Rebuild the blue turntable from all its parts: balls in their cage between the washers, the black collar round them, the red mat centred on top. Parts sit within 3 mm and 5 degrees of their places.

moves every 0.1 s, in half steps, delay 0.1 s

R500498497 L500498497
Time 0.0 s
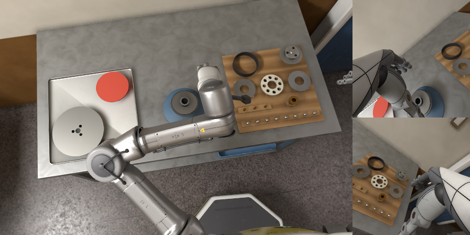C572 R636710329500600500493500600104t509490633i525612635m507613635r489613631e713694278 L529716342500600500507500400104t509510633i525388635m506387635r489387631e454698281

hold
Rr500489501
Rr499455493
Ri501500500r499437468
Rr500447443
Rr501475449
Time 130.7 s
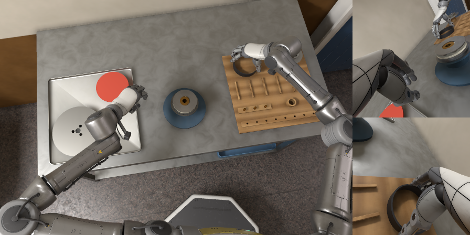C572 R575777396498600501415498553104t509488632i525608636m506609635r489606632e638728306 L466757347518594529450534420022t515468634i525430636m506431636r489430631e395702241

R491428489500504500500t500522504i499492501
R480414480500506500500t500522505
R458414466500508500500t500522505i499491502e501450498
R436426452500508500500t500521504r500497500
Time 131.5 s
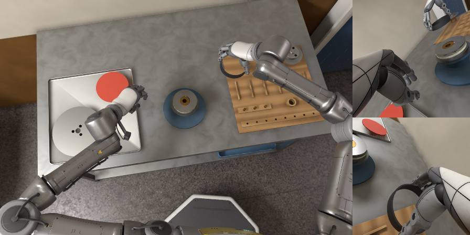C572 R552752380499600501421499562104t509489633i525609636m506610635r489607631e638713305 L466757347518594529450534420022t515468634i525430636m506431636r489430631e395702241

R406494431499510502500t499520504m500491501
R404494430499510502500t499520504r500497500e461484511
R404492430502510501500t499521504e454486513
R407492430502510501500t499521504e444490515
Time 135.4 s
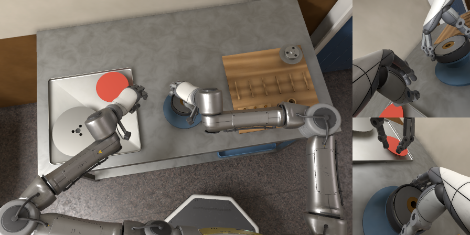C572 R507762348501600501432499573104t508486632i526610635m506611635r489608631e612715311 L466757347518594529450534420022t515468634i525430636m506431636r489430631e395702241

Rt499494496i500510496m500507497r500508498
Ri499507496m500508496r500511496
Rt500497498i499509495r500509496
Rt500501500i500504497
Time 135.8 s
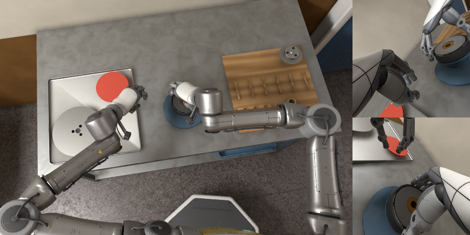C572 R507762348501600501432499573104t508481628i525617633m506618632r489618629e612715311 L466757347518594529450534420022t515468634i525430636m506431636r489430631e395702241

Ri500504497
Ri500504497
R501490498i500504497
R503478497i500504497
R504462498i501504497
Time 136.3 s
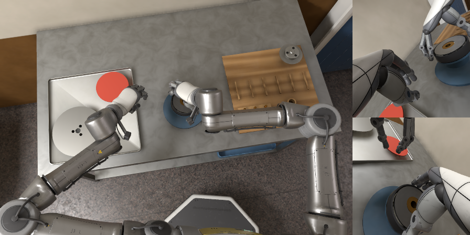C572 R507762348501600501432499573104t508483629i524617633m506620631r489620627e612714311 L466757347518594529450534420022t515468634i525430636m506431636r489430631e395702241

R506452500i501504497
R520452507i501504497
R538460514i500504497
R544474517i500504497
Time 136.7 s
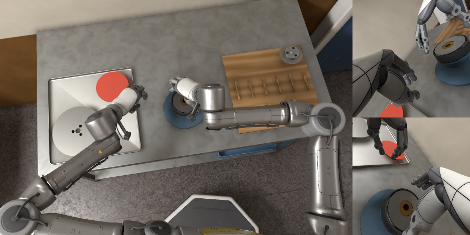C572 R510753349501600502432499573104t508483629i525617633m506620631r489621627e616709310 L465757347518594529450534420022t515468634i525430636m506431636r489430631e395702241

R539486516i500504497
R523494510i500504497
R510496504i500504497
Ri500504497
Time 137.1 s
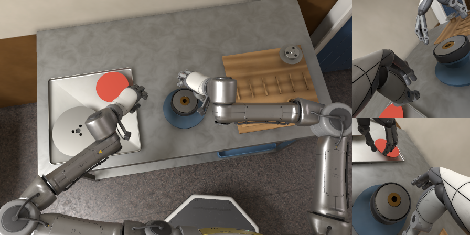C572 R516750352501600501432499573104t508483629i524616633m506620631r489621627e620708310 L466757347518594529450534420022t515468634i525430636m506431636r489430631e395702241

Ri501504497
Ri501510495
Ri501508496
Rt500502502i501502499m500498501r499483503
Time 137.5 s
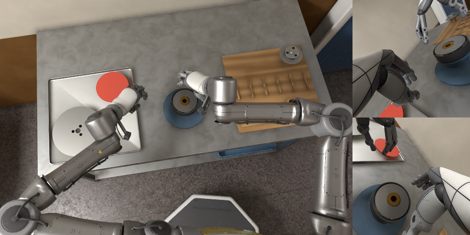C572 R516750352501600501432499573104t508483629i525620632m506620631r489621627e620708310 L466757347518594529450534420022t515468634i525430636m506431636r489430631e395702241

Rt500505503i501495502m501496502r498451495
Rt501507504i501493503m501494504r499428465
Rt501507503m500495503r501443448
Rt500503501r502474456
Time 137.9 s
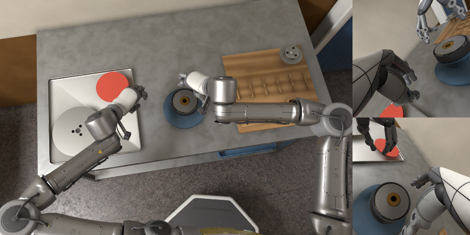C572 R516750352501600501432499573104t508488632i526612635m507615634r488555608e620708310 L466757347518594529450534420022t515468634i525430636m506431636r489430631e395702241

Rm500498500
Rr501499493
Rt501504501i500499500m500498500r500500494
R517498504t501507501i500496500m500496500
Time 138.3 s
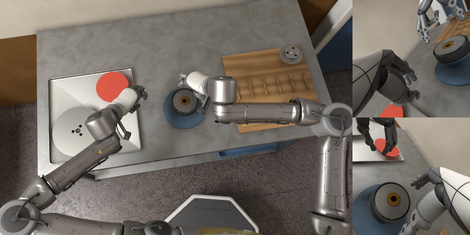C572 R516750352501600501432499573104t509490633i526612635m507612635r489543574e620708310 L466757347518594529450534420022t515468634i525430636m506431636r489430631e395702241

R536498513500502500500t501508501i500493500m500492500
R560498526500504500500m500490500
R578498536500506500500t501504500i500494500m500495500e554498486
R592498543499506502500t501504500i500494500m500495500
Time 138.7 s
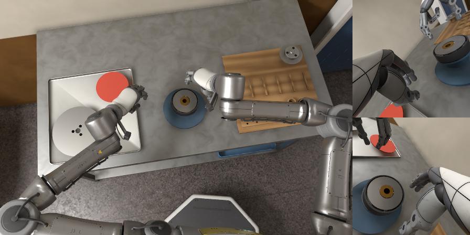C572 R527750358501600501433499575089t510499634i526604635m507603635r489543571e628708308 L466757347518594529450534420022t515468634i525430636m506431636r489430631e395702241

R600498544500508500500t500501500i500498500m500499500
R601498545500510500500t500509501i500495501m500493500r500501499
R601498545500510500500t500501500i500499500m500499500r500501500
R601498545500510500500t500507500i500495500m500497500r500500499
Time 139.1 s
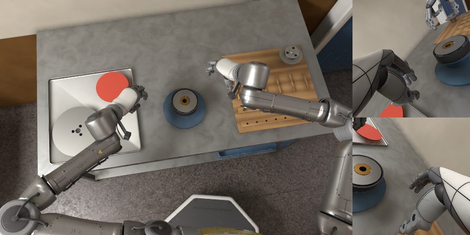C572 R545750366500600501438499578079t511504635i526599636m507598635r489543571e638709305 L466757347518594529450534420022t515468634i525430636m506431636r489430631e395702241

R603498547500510500500t500497499i500501499m500502500r500500501
R603498547500510500500i500502500e542500479
R603498547500512500500e535496480
R601498545500512500500
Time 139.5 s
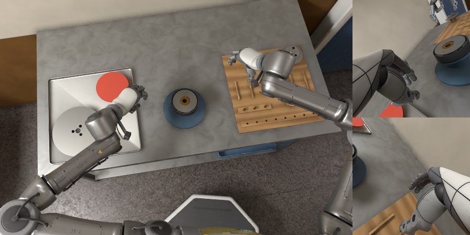C572 R568750378500600501444499583081t511503634i526600635m507600635r489544571e650709299 L466757347518594529450534420022t515468634i525430636m506431636r489430631e395702241

R601500545500512500500
R601498545502510501500
R603498547503510500500
R601498545501510498500
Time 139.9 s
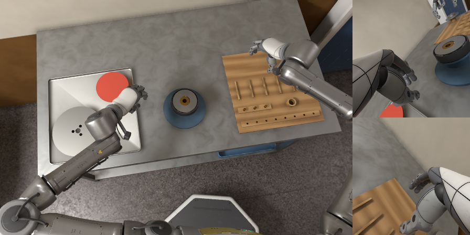C572 R587750386499600501450499587081t511502634i526600635m507600635r489544571e655711296 L466757347518594529450534420022t515468634i525430636m506431636r489430631e395702241

R601498545500510500500
R601502545500508500500e503500497
R601508545501508498500
R591518542503506500500
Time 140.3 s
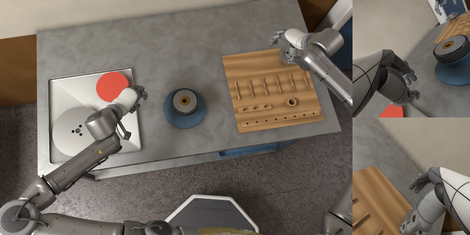C572 R610751398499600501456499590081t511502634i526600635m507600635r489544571e657711295 L466757347518594529450534420022t515468634i525430636m506431636r489430631e395702241

R580532535
R556540524501502498500
R532540512
R511526502
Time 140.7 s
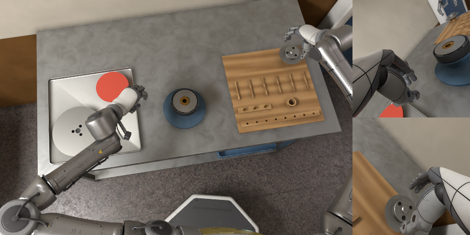C572 R622759404499600501457499591081t511502634i526600635m507600635r489544571e656716296 L466757348518594529450534420022t515468634i525430636m506431636r489430631e395702241

R504510498
hold
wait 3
R500498497
R498498496
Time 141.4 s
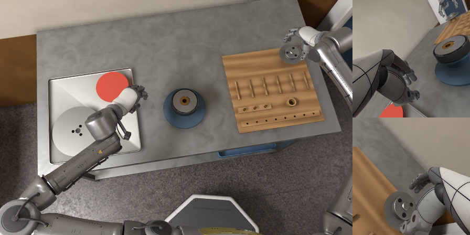C572 R623760404500600501458499591081t511502634i526600635m507600635r489544571e657717296 L466757347518594529450534420022t515468634i525430636m506431636r489430631e395702241

hold
R500498497
hold
hold
R501508498500502500500t501504500i500497500m500497500
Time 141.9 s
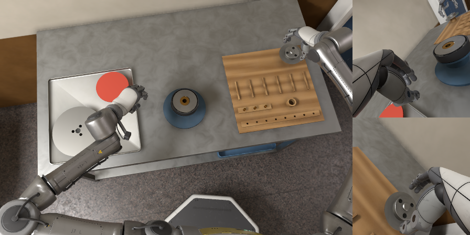C572 R622760404500600501458499591081t511502634i526600635m507600635r489544571e657717296 L466757347518594529450534420022t515468634i525430636m506431636r489430631e395702241

R501520498500504500500t501506500i500495500m500495500
R500528497t501506500i500495500m500495500
R503524497502502501500t501506500i500495500m500495500
R503518497502502501500t501505500i500495500m500495500
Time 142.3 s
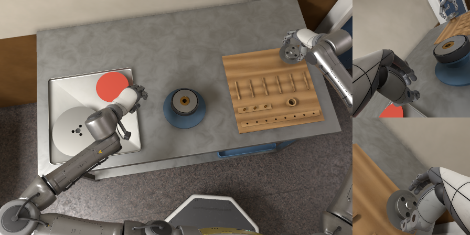C572 R622765404500600501459499591069t512509634i526594635m507594635r489544571e657720296 L466757347518594529450534420022t515468634i525430636m506431636r489430631e395702241

R503508497500502500500t501505500i500495500m500495500
R500502497t501505500i500495500m500495500
Ri500495500m500495500
Rt501504500i500495500m500495500
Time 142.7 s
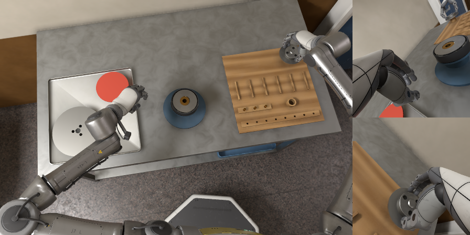C572 R622767404500600501460499592058t513514634i526588635m507588635r489544571e657720296 L466757347518594529450534420022t515468634i525430636m506431636r489430631e395702241

Rt500499500i500495500m500495500
Ri500495500m501500500
Rt500501500i500499500
Rt501514499i499496499m500495499r500500498
R501496496t502526497i499491499m499489498r500500497
